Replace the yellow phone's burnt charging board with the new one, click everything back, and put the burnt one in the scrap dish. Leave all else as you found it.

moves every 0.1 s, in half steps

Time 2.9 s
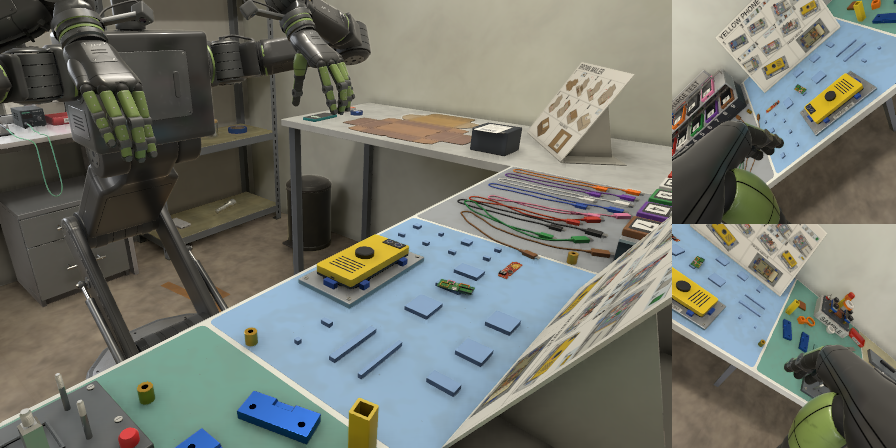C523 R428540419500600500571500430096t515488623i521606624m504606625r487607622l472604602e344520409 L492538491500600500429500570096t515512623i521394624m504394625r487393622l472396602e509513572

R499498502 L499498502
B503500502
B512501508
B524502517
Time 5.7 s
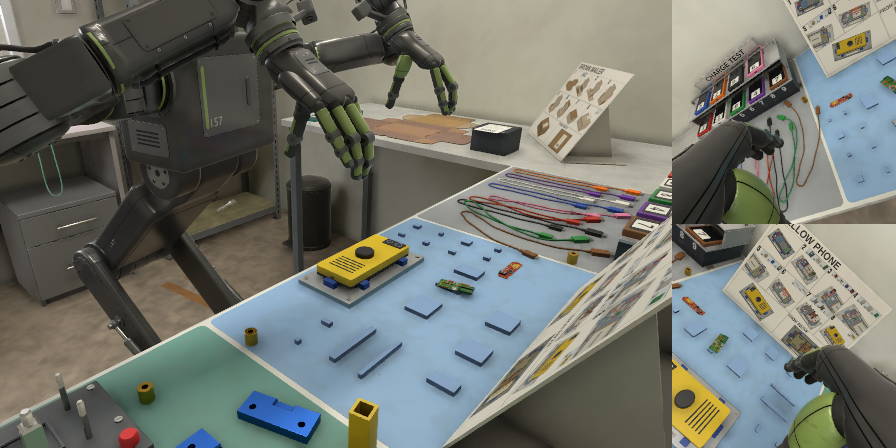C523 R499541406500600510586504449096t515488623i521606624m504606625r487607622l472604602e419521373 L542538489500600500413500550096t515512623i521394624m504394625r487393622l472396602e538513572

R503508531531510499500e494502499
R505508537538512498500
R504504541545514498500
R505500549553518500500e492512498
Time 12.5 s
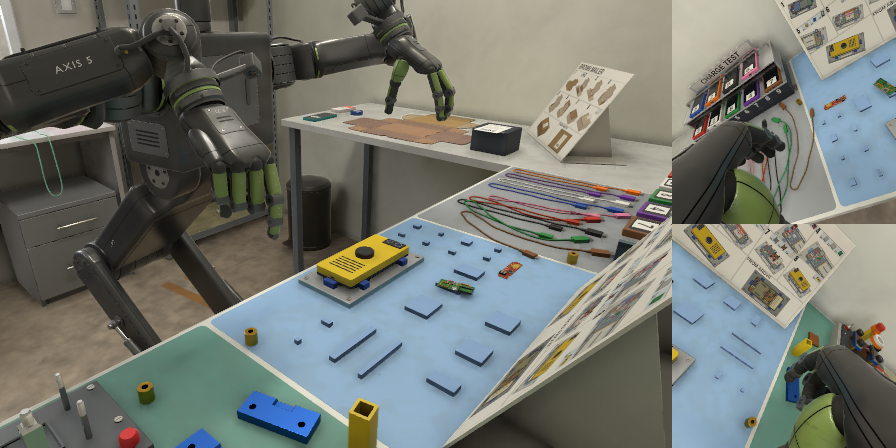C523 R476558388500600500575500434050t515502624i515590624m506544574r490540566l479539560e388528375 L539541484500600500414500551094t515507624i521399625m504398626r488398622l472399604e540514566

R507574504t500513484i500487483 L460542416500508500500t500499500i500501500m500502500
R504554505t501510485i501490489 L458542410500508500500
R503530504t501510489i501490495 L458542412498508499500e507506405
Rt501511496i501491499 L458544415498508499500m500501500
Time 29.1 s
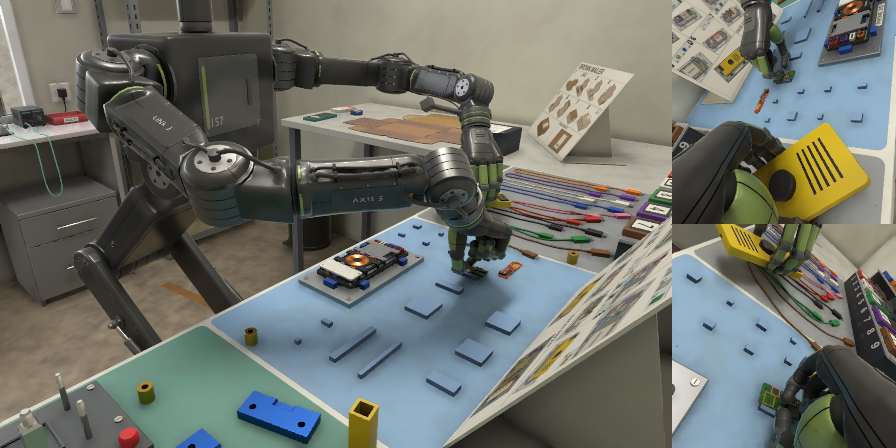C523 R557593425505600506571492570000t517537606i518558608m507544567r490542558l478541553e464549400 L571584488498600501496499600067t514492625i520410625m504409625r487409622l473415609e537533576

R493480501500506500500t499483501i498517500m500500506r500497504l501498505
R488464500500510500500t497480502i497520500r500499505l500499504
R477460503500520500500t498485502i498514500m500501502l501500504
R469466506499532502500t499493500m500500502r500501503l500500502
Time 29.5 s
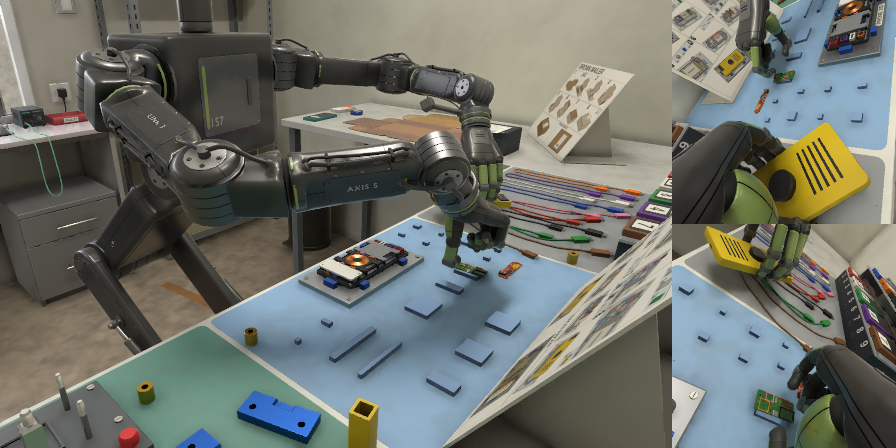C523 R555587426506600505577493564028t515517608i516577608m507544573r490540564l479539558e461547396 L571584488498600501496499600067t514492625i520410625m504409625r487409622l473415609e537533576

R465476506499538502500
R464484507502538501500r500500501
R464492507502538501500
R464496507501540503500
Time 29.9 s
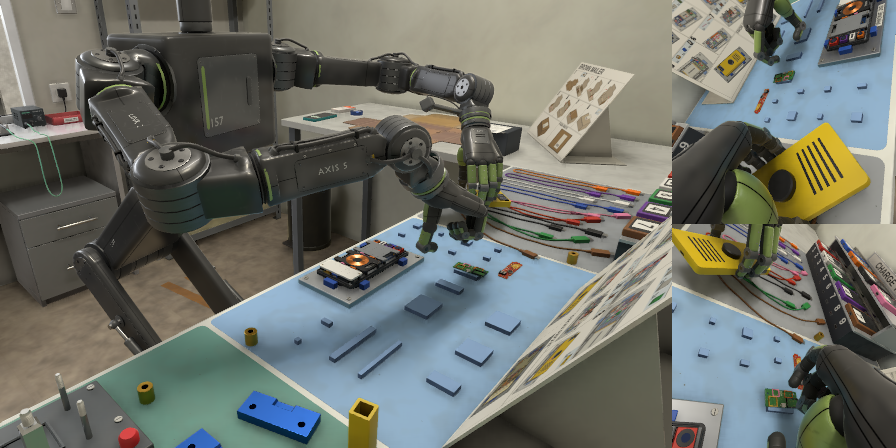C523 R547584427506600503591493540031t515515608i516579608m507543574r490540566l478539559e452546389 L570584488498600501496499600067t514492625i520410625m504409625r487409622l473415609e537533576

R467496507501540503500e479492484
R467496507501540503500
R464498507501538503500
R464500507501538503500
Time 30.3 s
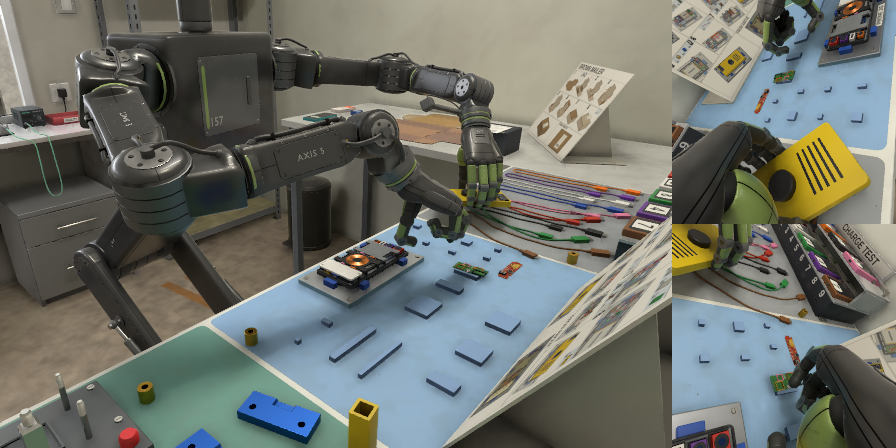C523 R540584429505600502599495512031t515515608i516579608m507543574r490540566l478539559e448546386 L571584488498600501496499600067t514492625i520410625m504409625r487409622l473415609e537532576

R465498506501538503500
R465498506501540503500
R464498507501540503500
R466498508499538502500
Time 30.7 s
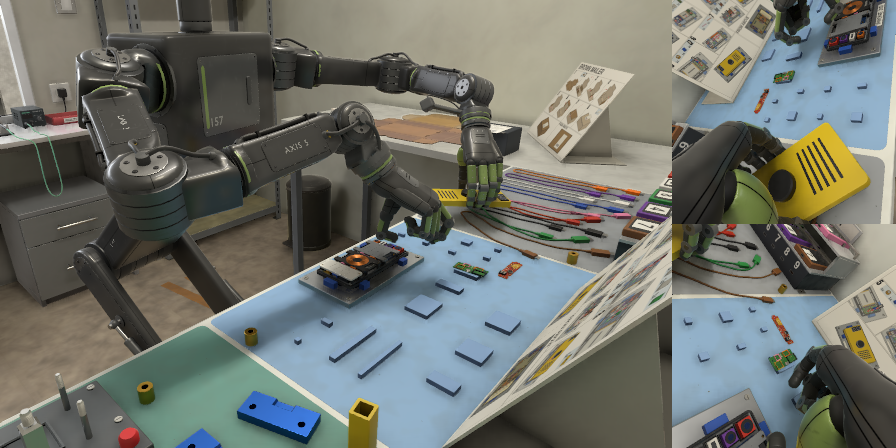C523 R533584430503600502598497483031t515515608i516579608m507543574r490540566l478539559e447548385 L570584488498600501496499600067t514492625i520410625m504409625r487409622l473415609e537532576

R466498508499538502500
R464500507501538503500
R464500507501538503500e515502511
R467500507500538504500
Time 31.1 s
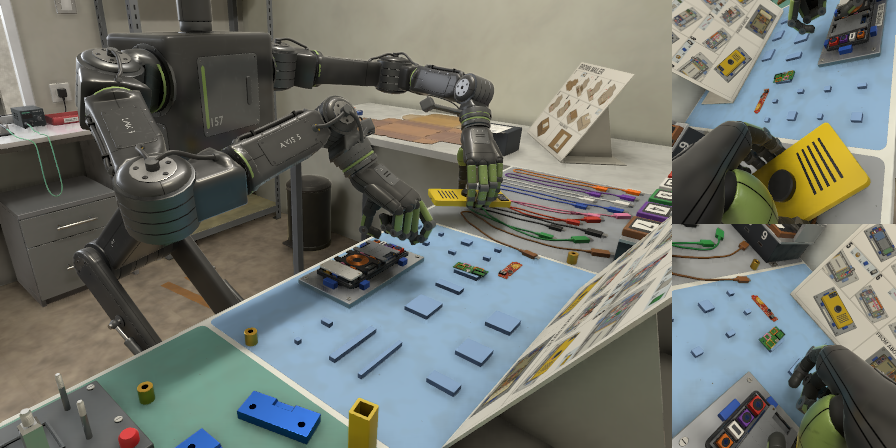C523 R526584432502600501590498456031t515515608i516579608m507543574r490540566l478539559e449549387 L570584488498600501496499600067t514492625i520410625m504409625r487409622l473415609e537533576

R468500505498538503500
R469504506499534502500
R476512505500524500500
R485516503502512501500
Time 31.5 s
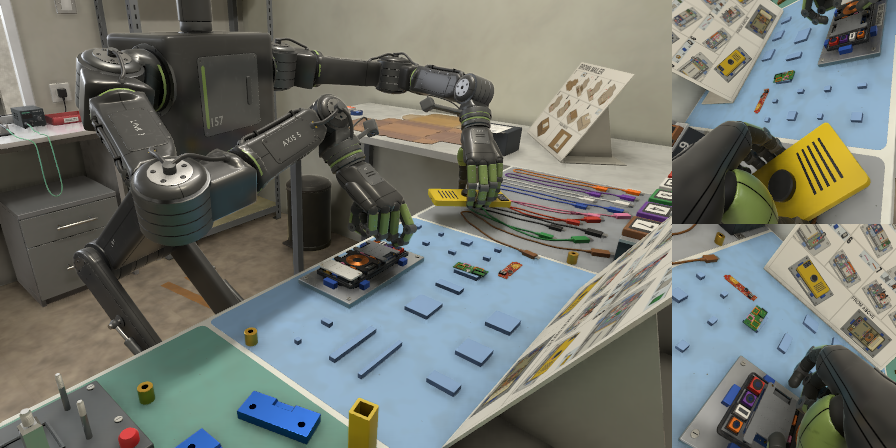C523 R520586433501600500576499436031t515515608i516579608m507543574r490540566l478539559e451552390 L571584488498600501496499600067t514492625i520410625m504409625r487409622l473415609e537533576

R493510501
hold
R498500499499500502500
R498498499
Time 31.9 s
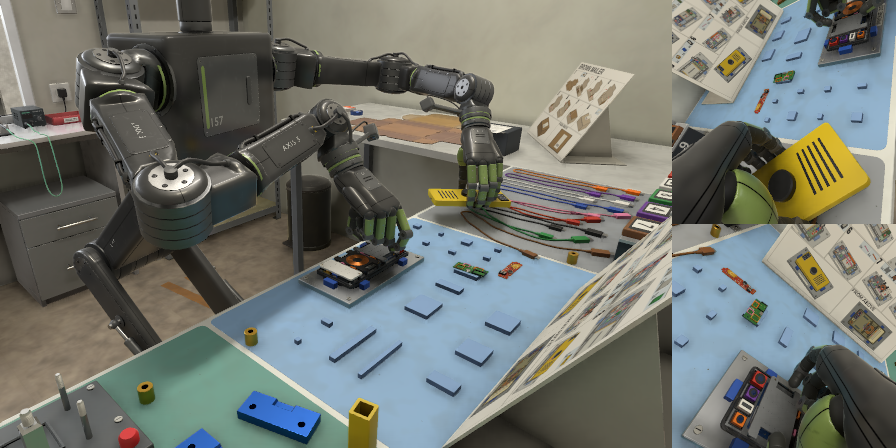C523 R519587433500600501575500434031t515515608i516579608m507543574r490540566l478539559e451552390 L571584488498600501496499600067t514492625i520410625m504409625r487409622l473415609e537533576

hold
R498498499
R496508500
R496516500
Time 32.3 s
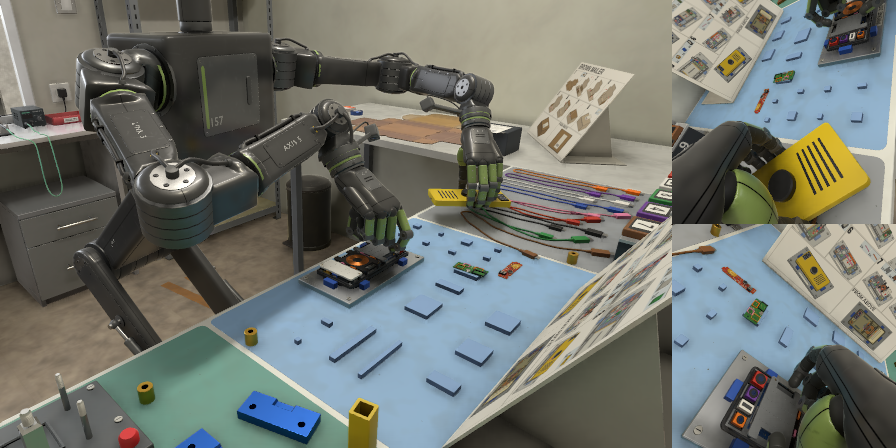C523 R519588433500600500575500434031t515515608i516579608m507543574r490540566l478539559e451553391 L571584488498600501496499600067t514492625i520410625m504409625r487409622l473415609e537533576

R496516500
R497512501
R498506499
R498502499
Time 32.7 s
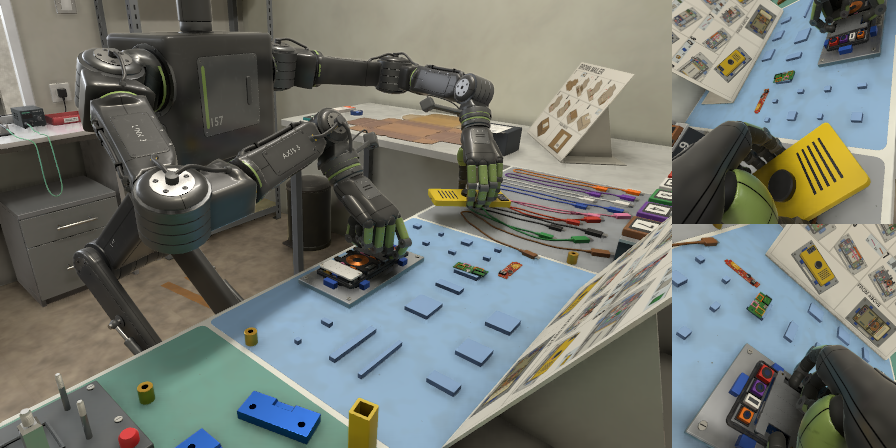C523 R519591433500600500575500434031t515515608i516579608m507543574r490540566l478539559e451554391 L571584488498600501496499600067t514492625i520410625m504409625r487409622l473415609e537533576

hold
hold
Rt501503499i501495499
Rt501504499
Rt501504499
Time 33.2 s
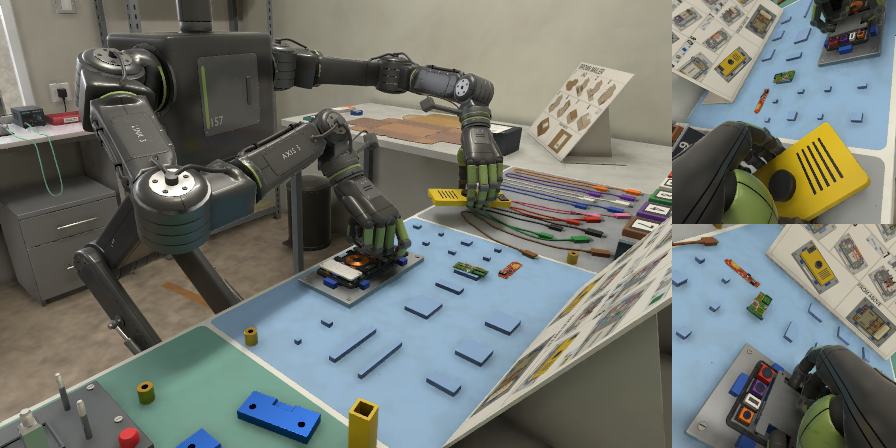C523 R519591433500600500575500434027t516517607i516576608m507543574r490540566l478539559e451554391 L571584488498600501496499600067t514492625i520410625m504409625r487409622l473415609e537533576

Rt501505500i500501500
Rt500503499i500497499
Rt500507498i501492498m500500497r500500498l501500498
Rt501511497i502487496r500500497
Rt500511497m500500497r500500497l501501497
Rt500511497i502488496m500500497r500500497
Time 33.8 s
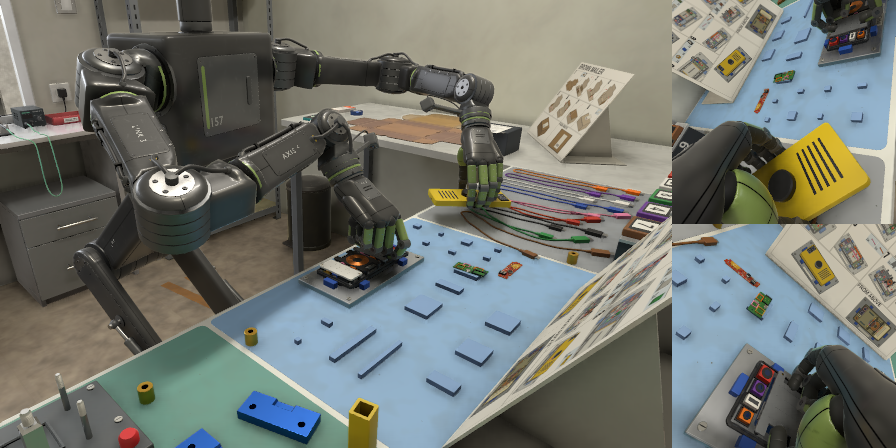C523 R519591433500600500575500434023t517520606i516574607m507543571r490540563l479539557e451554391 L571584488498600501496499600067t514492625i520410625m504409625r487409622l473415609e537533576

Rm500500497r500500497l500500498
Rt501511498m500500497r500500497l500500498
Rt501509498i502490497m500500497r500500497l500500498
Rt501505499i501494499m500500497l500501498
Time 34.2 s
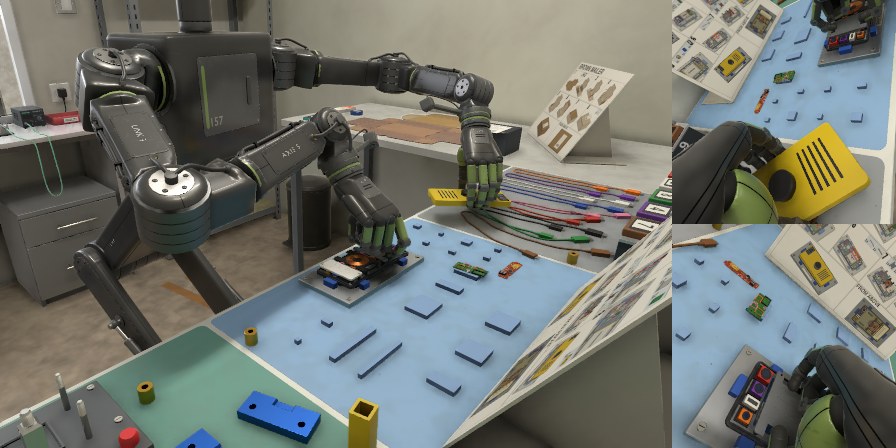C523 R519591433500600500575500434023t516521606i517573607m507543568r490540560l479540554e451554391 L570584488498600501496499600067t514492625i520410625m504409625r487409622l473415609e537533576

Rt500502500i500497500m500501498r500501499
R497500501m500501500r499502500l500500501
Rm500500502r499501501
R497498501m500500503r500500502l500500502
hold
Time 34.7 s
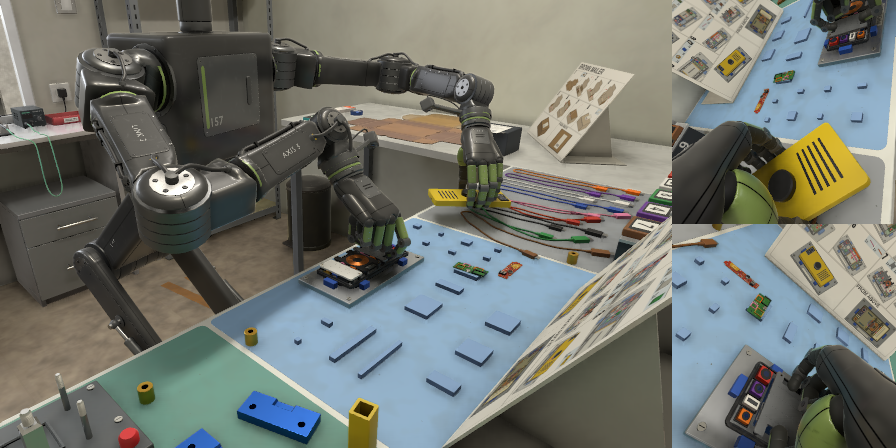C523 R519590433500600500575500434023t516521606i516574607m507544568r490541560l478540555e451554391 L571584488498600501496499600067t514492625i520410625m504409625r487409622l473415609e537533576

R497496501
Rr500500501
R497494501
R497492501
hold
R498490499
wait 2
R497484501
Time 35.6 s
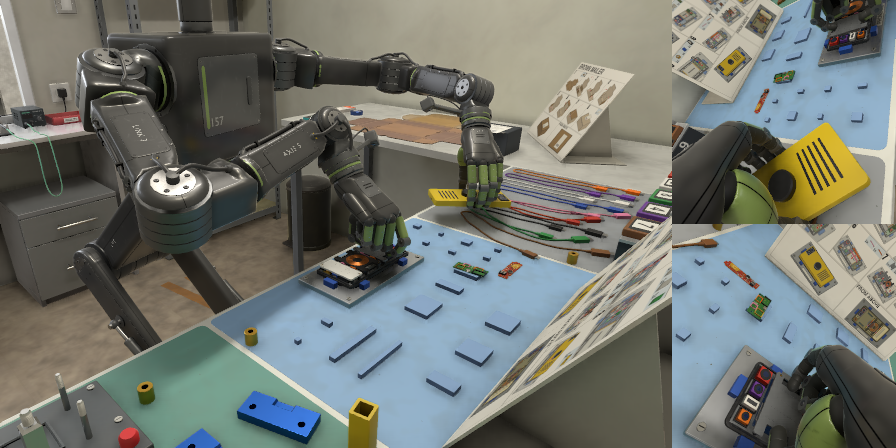C523 R519590433500600500575501434023t516521607i516573608m507544569r490541562l478540555e451554391 L571584488498600501496499600067t514492625i520410625m504409625r487409622l473415609e537532576

R497478501
R496482500
R497496498
hold
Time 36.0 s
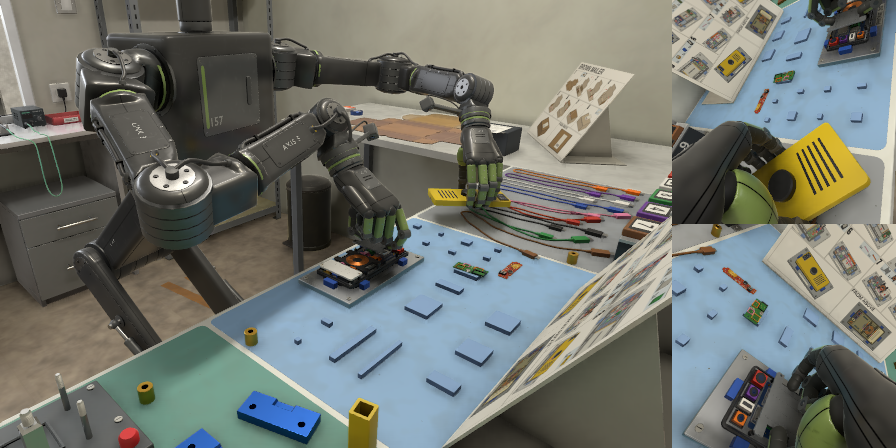C523 R519587433500600500575500434024t516520607i516574608m507544569r490541562l478540555e452553391 L570584488498600501496499600067t514492625i520410625m504409625r487409622l473415609e537532576

hold
Rt501504499i501495499 Li500538493r501510500
Rr500500499
R499494493m500500499r500501498l501500499
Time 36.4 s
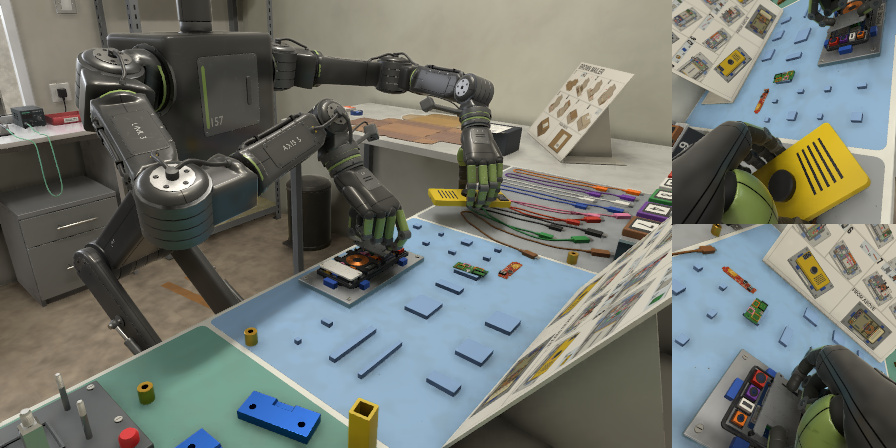C523 R519587433500600500575500434024t517520607i517573608m507544569r490541561l478540555e451553391 L570584488498600501496499600067t514492625i521410625m504409625r487409622l473415609e537533576

R505484482m500500498
R518480460m500500497r500501498l500500498e491478483
R531484432r499501498
R539490414t500504499
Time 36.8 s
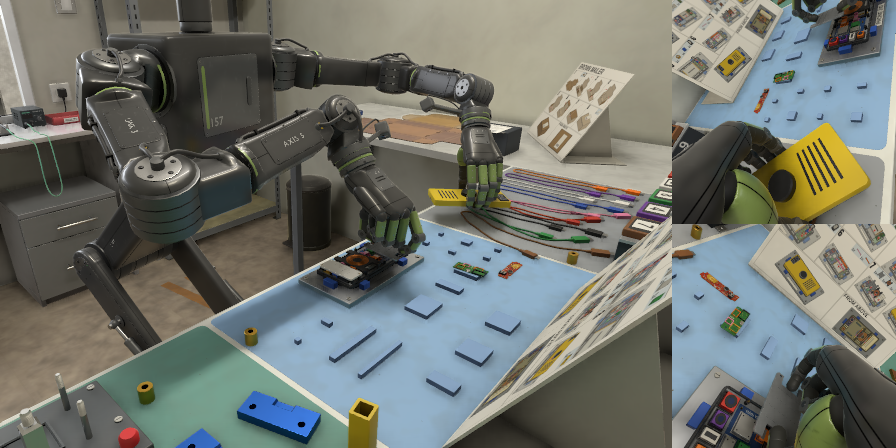C523 R524584422500600500575500434024t517520607i517573608m507544566r490542558l478540553e449549388 L571584488498600501496499600067t514492625i521410625m504409625r487409622l473415609e537533576

R541494406501500498500
R540508408
R539528414
R529542436
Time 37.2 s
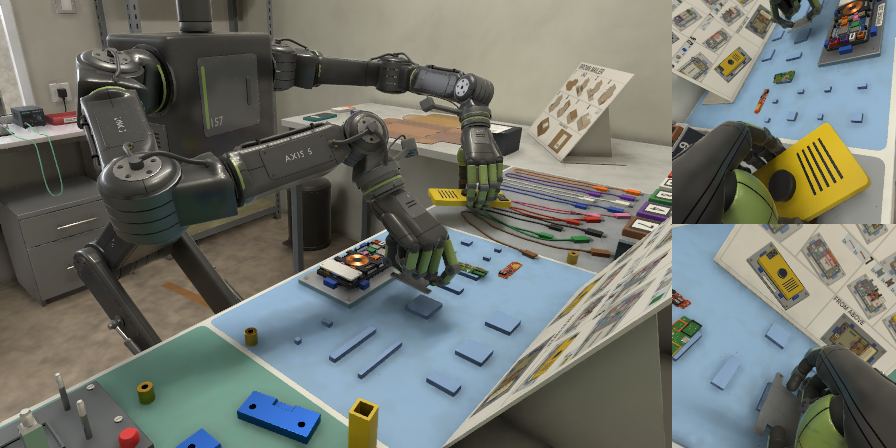C523 R533588403500600501575501434024t517520607i517573608m507544566r489542558l478540553e445548385 L570584488498600501496499600067t514492625i521410625m504409625r487409622l473415609e537533576

R514544467e495512502
R501538489m500500501r500499501e496512503
R498524499l501500501e499508502
R497512501l501500500
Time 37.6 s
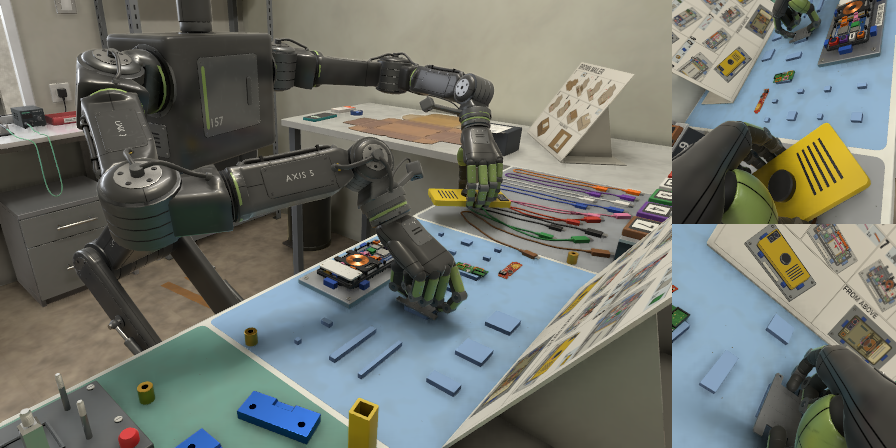C523 R534595401501600501575500434024t517520607i517573608m507544566r490541559l478540554e444550385 L570584488498600501496499600067t514492625i521410625m504409625r487409622l473415609e537533576

Lt506439476i500538494r500509500
Rm500500499r500501499
Rt500505499
R497502501
Rt500502499i500498499
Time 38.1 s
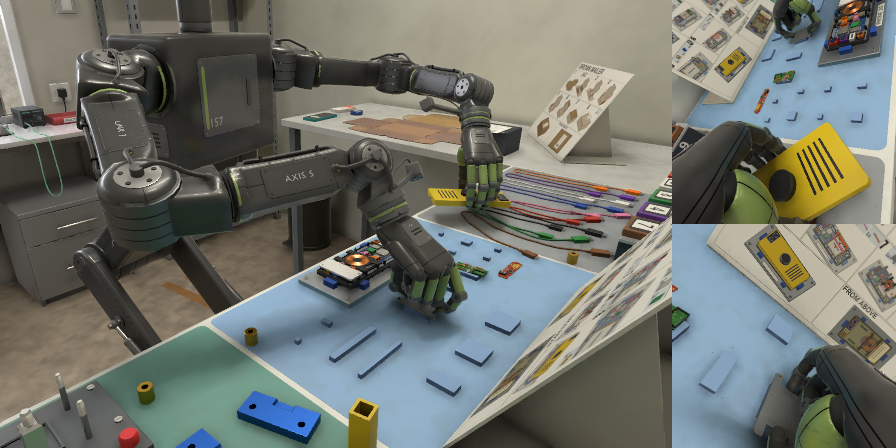C523 R534595401501600500575500434024t517520607i517573608m507544566r490542559l479540553e444550385 L570584488498600501496499600067t514492625i521410625m504409625r487409622l473415609e537533576

Rt501500500i500500501m500500501r500499500
Rt500498500i500502500
Rt499496500i500504500
Rt497495501i499505500
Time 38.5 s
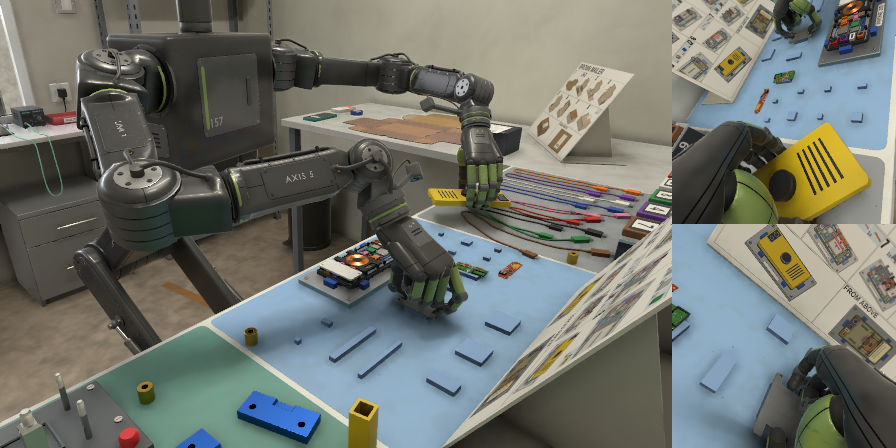C523 R534596401501600501575500434027t517518607i517575608m507544566r490541559l479540553e444551385 L571584488498600501496499600067t514492625i521410625m504409625r487409622l473415609e537533576

Rt499496501
Rt500499501m500499503r500500502l500499502
Rt501500500m500499505l500499504
Rm500500506
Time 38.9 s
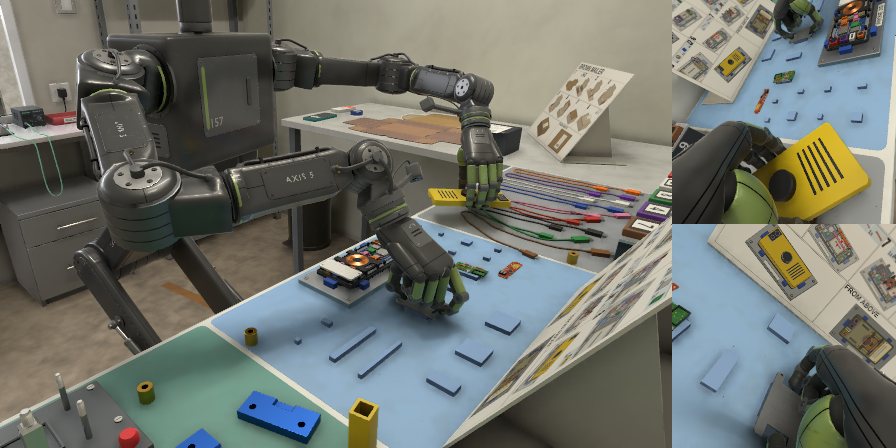C523 R534596401501600501575500434031t515515608i516579608m507543569r490541560l478539555e444551385 L570584488498600501496499600067t514492625i521410625m504409625r487409622l473415609e537533576

Rr500500502l500500503
R498488499m500500503
R498474499r500500502l501500502
R497472501r500500502
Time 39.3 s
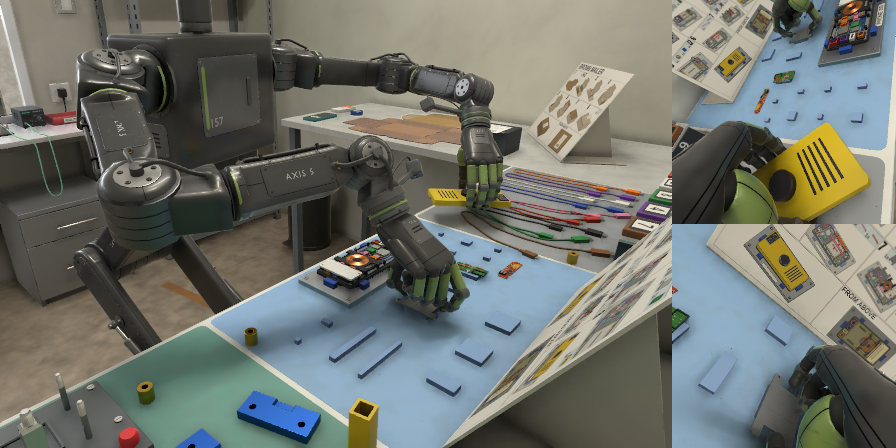C523 R534594401500600501575500434031t516515608i516579608m507543574r490541562l478539558e444550385 L571584488498600501496499600067t514492625i521410625m504409625r487409622l473415609e537533576

R497484501r500500502
Rr500500502l500500501
hold
Rr500499501
R497490501t501512499i501488500r500499501
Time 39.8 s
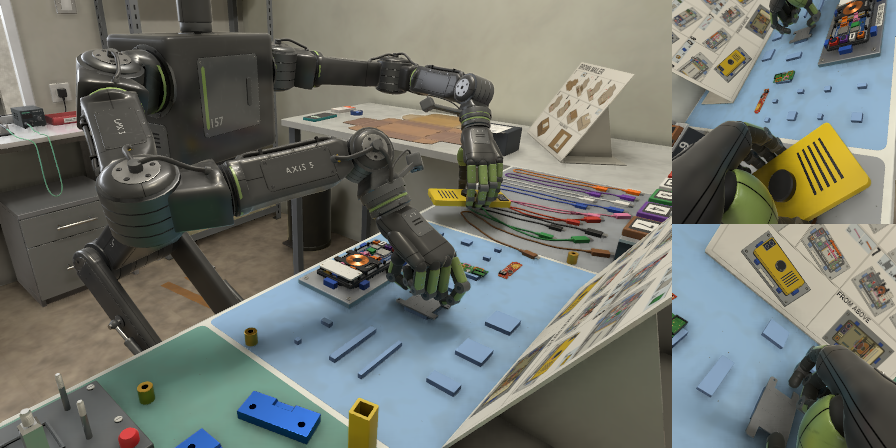C523 R534592401501600501575500434031t516515608i516579608m507543574r490541565l478539560e445549385 L571584488498600501496499600067t514492625i521410625m504409625r487409622l473415609e537533576

R496478503
R487464511497500496500i501488500
R469452526495500493500t501506499i501495500
R451454543491500491500t501504500i501495500
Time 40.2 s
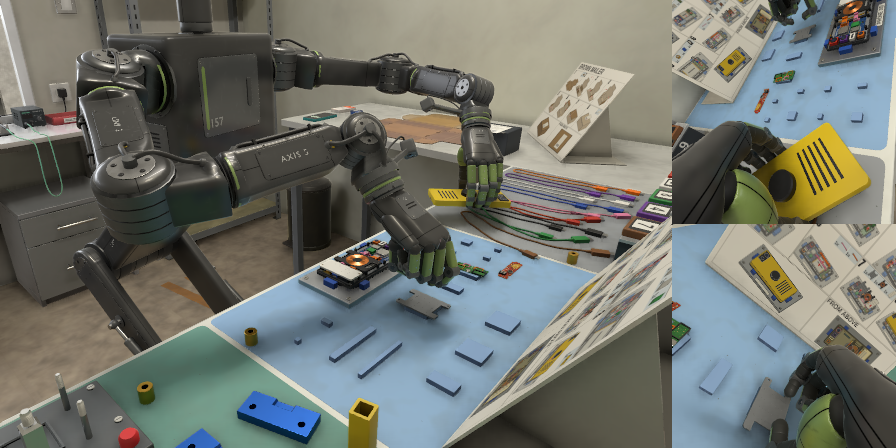C523 R532585404503600499575497434012t517527607i517565608m507543574r490540566l478539560e443547383 L571584488498600501496499600067t514492625i521410625m504409625r487409622l473415609e537533576

R436472558489500487500t501505500i501496500
R428492563487500486500t499496499i500497499e481508494
R428500567487500486500t500499498i501495498m500500498r500500498l501500498 Lt507439475
R430504564487500486500t500502500i500499500m500501500r500500501l501500500
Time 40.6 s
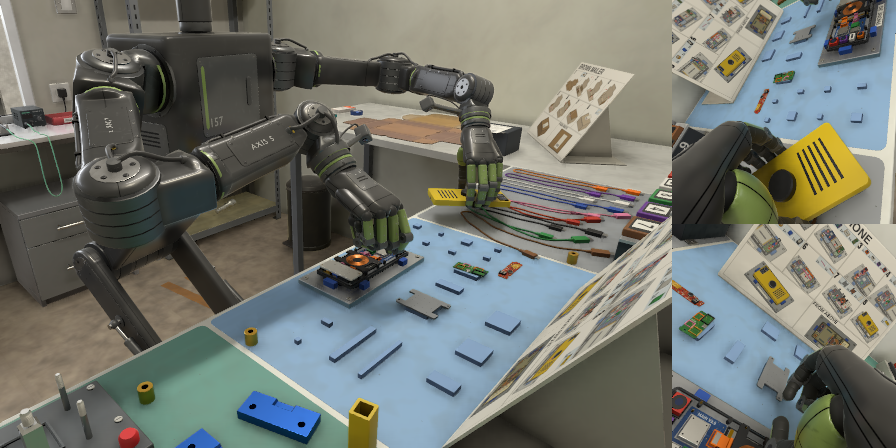C523 R518581416514599490574483435009t517528606i518561607m507543574r490540565l479539559e439549382 L570584488498600501496499600067t515492625i521410625m504409625r487409622l473415609e537533576

R434514561489500487500t501503501m500500501r500500501
R448522549491500491500t500504501l500500501
R471526527494500494500t500501499i500498499m499500500
R487522511t500502500i500501500
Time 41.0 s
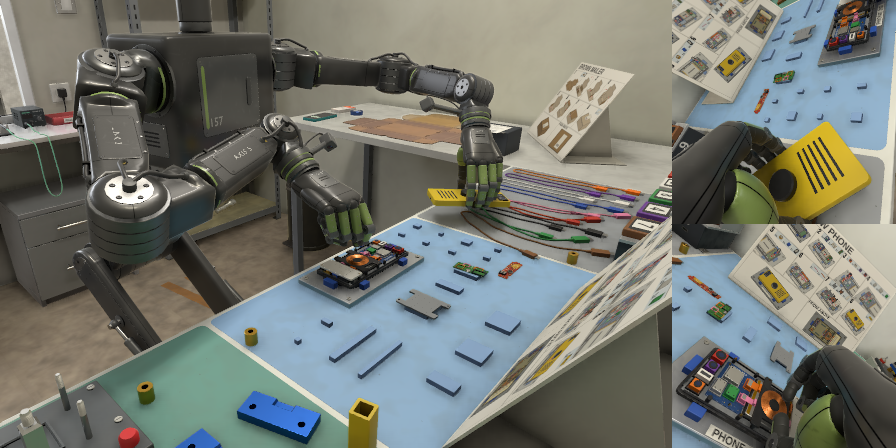C523 R508585426521596483572473437004t518532606i518560607m506543574r490540566l479539560e439555385 L570584488498600501496499600067t516492625i521410625m504409625r487409622l473415609e537533576

Ri500501500
hold
hold
R498508499e500498500
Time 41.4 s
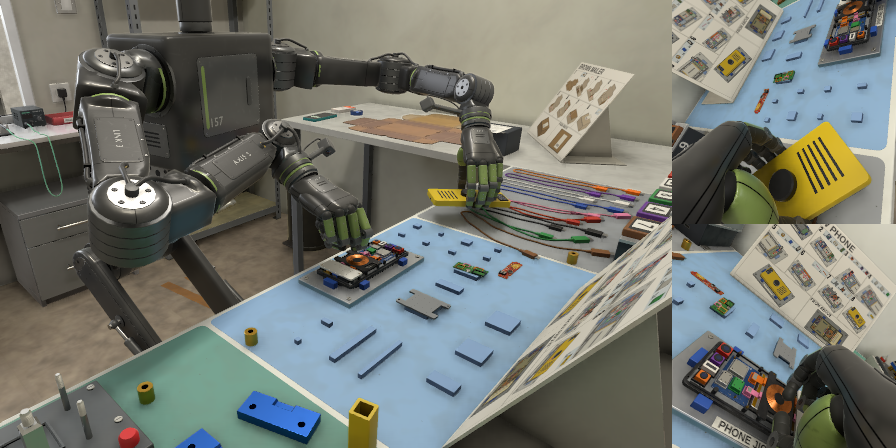C523 R507587426521596483572473437004t518533607i518561607m506544574r490540566l479539560e439556385 L570584488498600501496499600067t516492625i521410625m504409625r487409622l473415609e537533576

R497516501
R498516499
R501508498
R503502495
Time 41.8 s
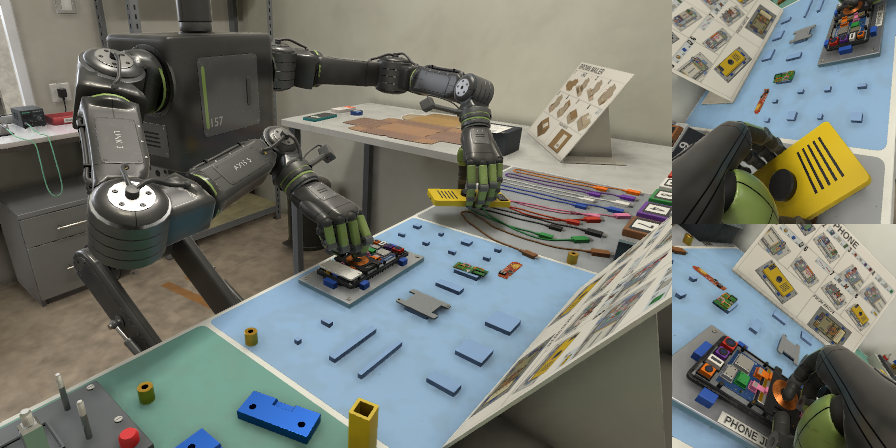C523 R507590426521596483572473436004t518533607i518561607m506544574r490540566l479539560e439557385 L570584488498600501496499600067t516492625i521410625m504409625r487409622l473415609e537533576

R504500493 Lt504440475i499539493r501509499
R503498495
hold
R502494497 Lr501510500
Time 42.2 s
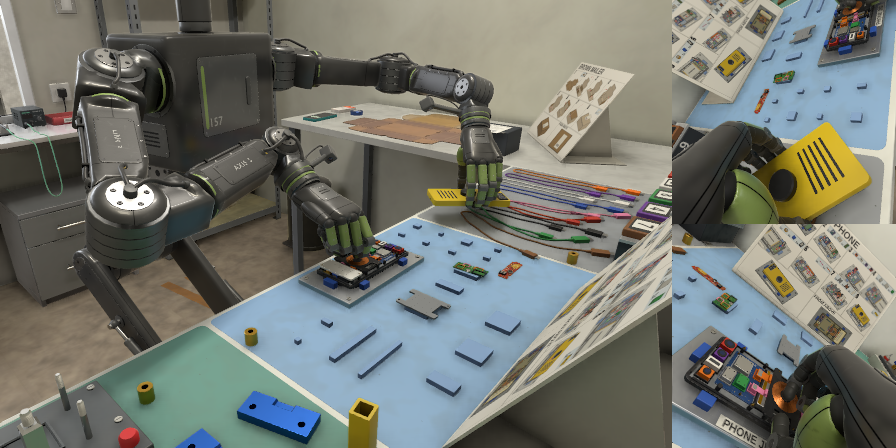C523 R508590426521596483572473437006t518532607i518561607m506544574r490540566l479539560e438556385 L570584488498600501496499600067t516492624i521410625m504410625r488409621l473415609e537533576

R502492497t500502499
R503490495
R503488495t500504498
R506488494
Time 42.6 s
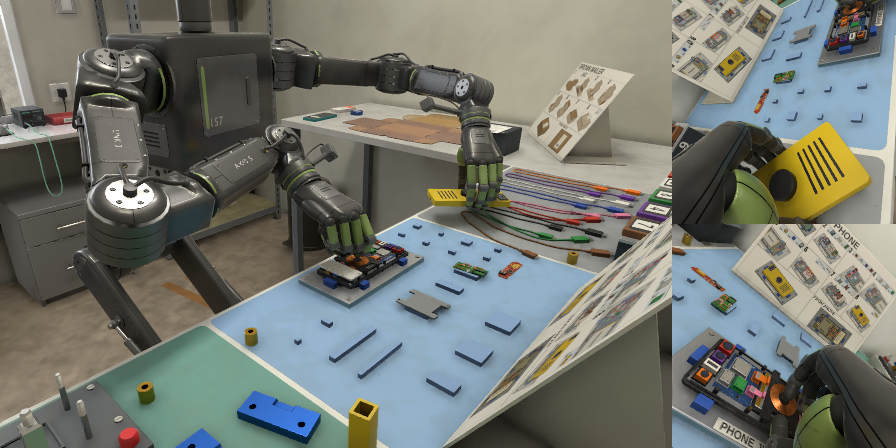C523 R508589425521596483573473437007t518530608i518561607m506544574r490540566l479539560e439556385 L570584488498600501496499600067t516492624i521410625m504410625r488409621l473415609e537533576

R507488492t499505496
R507492492t500505497
R508494491
R509498491t500506497
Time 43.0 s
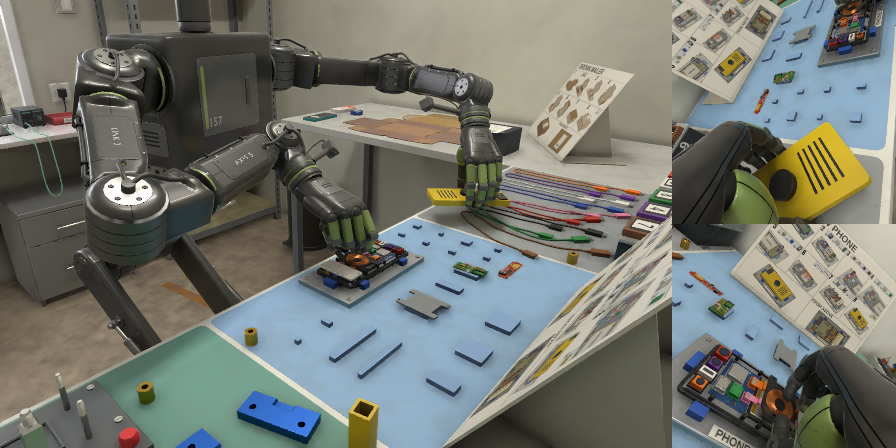C523 R509587425521596483572473437006t517531606i518561607m506544574r490540566l479539560e439555384 L570584488498600500496499600067t516492624i521410625m504410625r488409621l473415609e537533576

R509502496t501505497
R507504504501500503500t501502500
R504502509503500504500t500498502
R503500511506500506500
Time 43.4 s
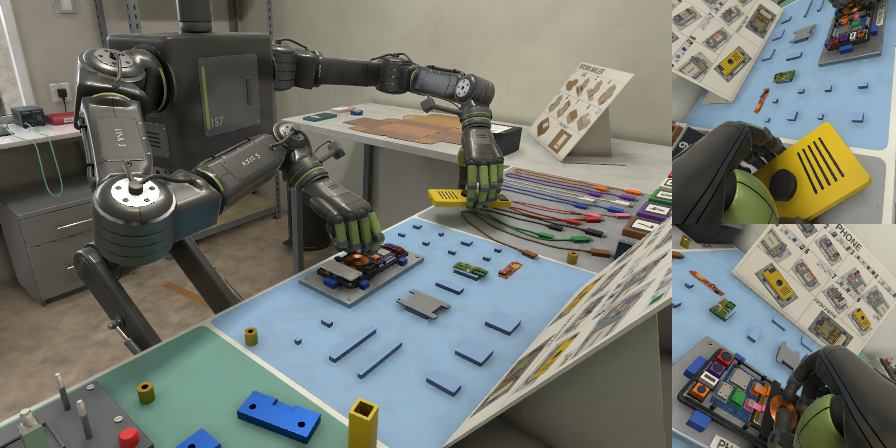C523 R511588425519597484573475436002t518535605i518561607m506544574r490540566l479539560e441555385 L571584488498600501496499600067t516492624i521410625m504410625r488409621l473415609e537533576

R505500512508500507500
R502500508506500506500t500499501
hold
hold
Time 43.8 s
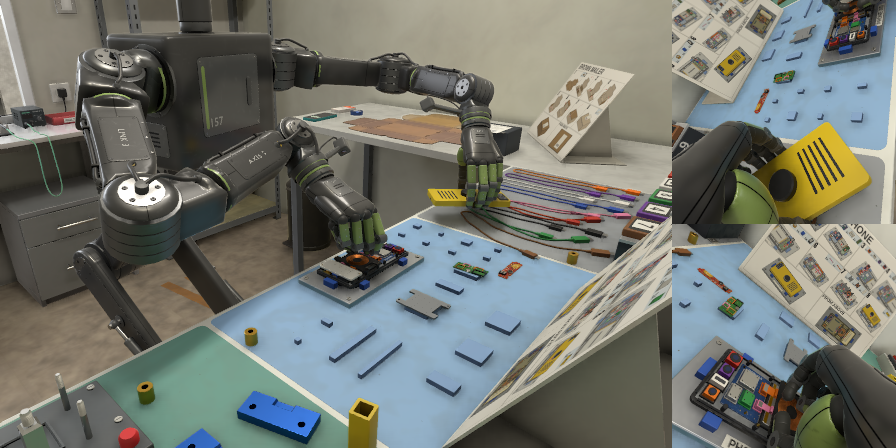C523 R512588427516598487574480435004t517533606i518561607m506544574r490540566l479539560e442556386 L571584488498600501496499600067t516492624i521410625m504410625r488409621l473415609e537533576

Rt500505500i500496500
hold
Ri500495500
Ri500495500 Lt503439476m501521498
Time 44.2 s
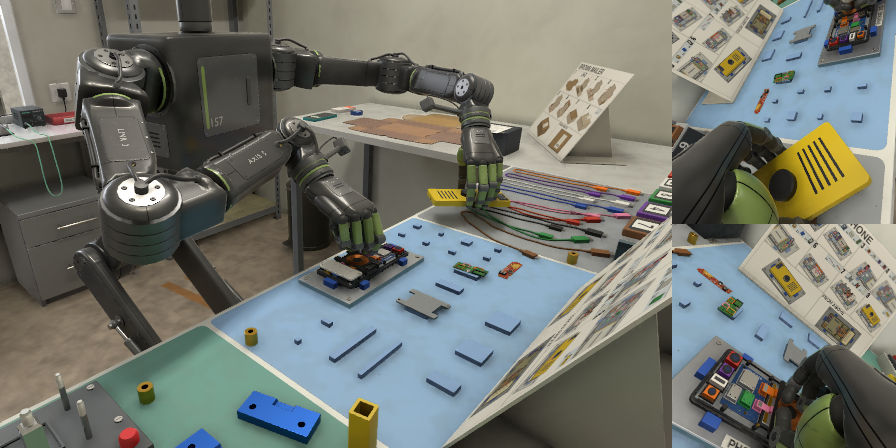C523 R512588427516598487574480435000t517538606i518557608m506543574r490540566l479539560e442556386 L570584488498600501496499600067t516492624i521410625m504410625r488409621l473415609e537533576

Ri501495500
Rt500501500i501495500
Rt500503500
Rt500504500
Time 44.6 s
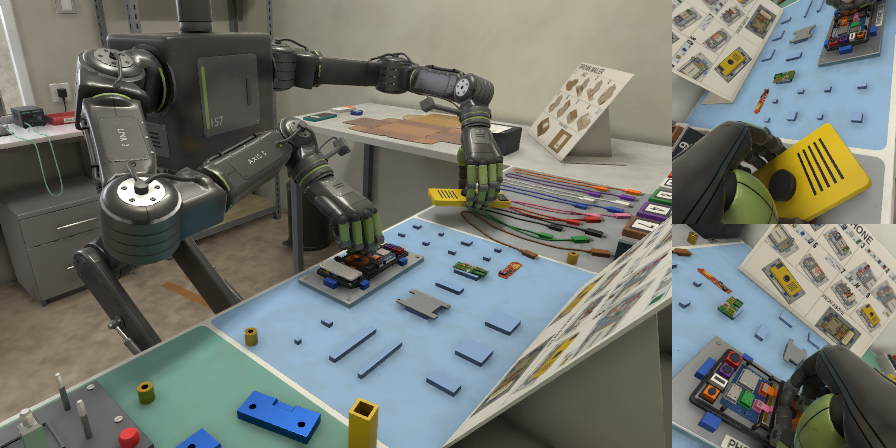C523 R512588427516598487574480435000t517540607i519552608m506543574r490540566l479539560e442556386 L570584488498600501496499600068t514492624i522410625m505409626r488409621l473415609e537533576

R497498501t500502500
R496498503501500503500t500502498i500496498m501500499r500500498l500500499
R495498504504500505500m501500497r500500497l500500497e504492497
R494498503506500506500r500500497
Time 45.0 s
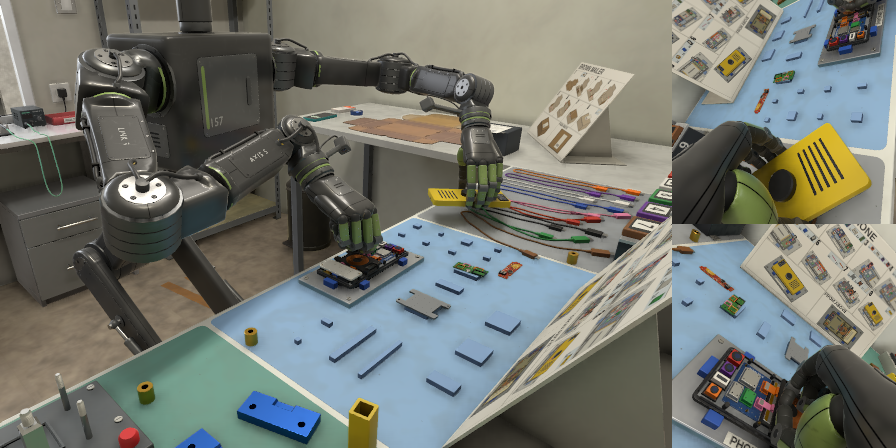C523 R512588428514598489574482435000t517540606i519551608m507543572r490540565l479539558e443555386 L570584488498600501496499600068t514492624i522410625m505409626r488409621l473415609e537533576

R494498503506500506500m500500497r500500497l501500497
R495494502504500505500r500501498l500501498
R495492502m500500498r500501498
R497490501
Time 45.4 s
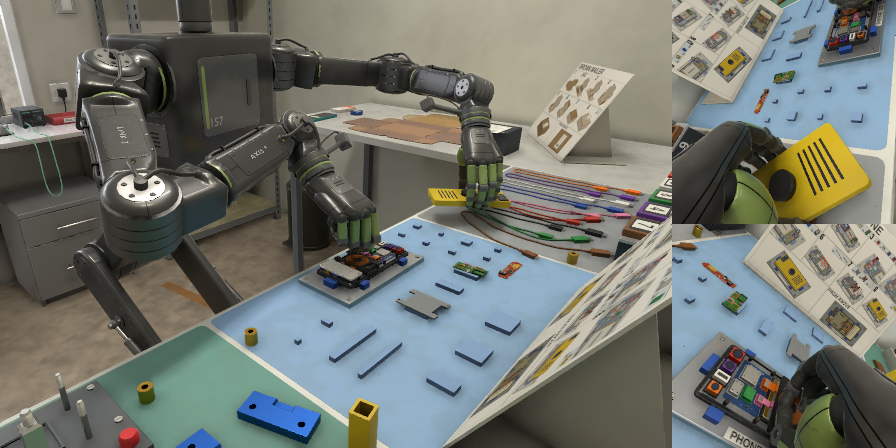C523 R511588428511599492574486435000t517540606i519551608m507543569r490541561l478540555e443554386 L570584488498600501496499600068t514492624i522410625m505409626r488409621l473415609e537533576

R497490501 Lt506439476m500522497r500510500
R498488499
R498486499t501502499i501498499
R502478497
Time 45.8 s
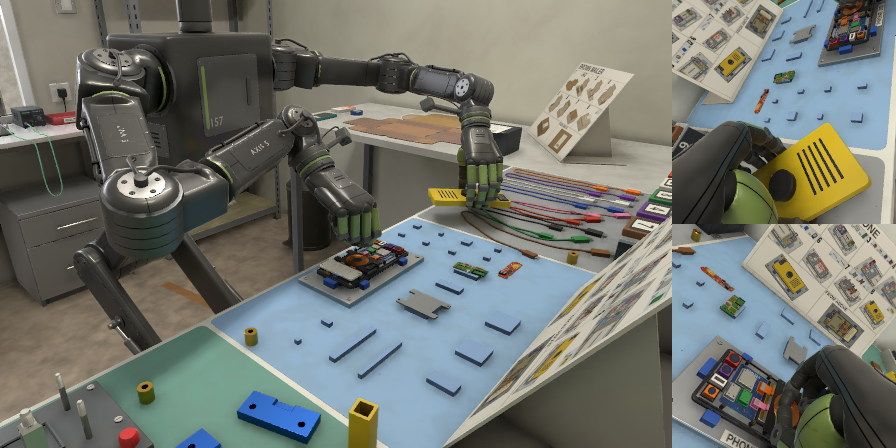C523 R511585428511599492574486435000t517540606i520551608m507543569r490541561l478540555e443554386 L570584488498600501496499600068t514492624i521410625m504409626r488409621l473415609e537533576

R506472494
R507470492
R507474492
R502484497
